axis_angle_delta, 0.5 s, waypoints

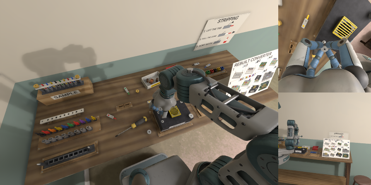R 154 417 141, 0 0 -100, -27 -96 0, 18, tips 0 -19 155, 19 0 155, 0 18 156, -18 0 156. Base. Head 70 58. Camera -36 228 696, 18 50 -85, 94 -34 0

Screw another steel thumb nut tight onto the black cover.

position: 0.0 0.0 -2.2; gripper: 0.3; thumb: 0.0 2.0 -1.1; index: -3.1 -0.1 -2.0; middle: 0.0 -3.1 -2.0; ring: 3.2 -0.1 -2.1
base: 0.0 0.0 0.0
head: -0.1 0.0
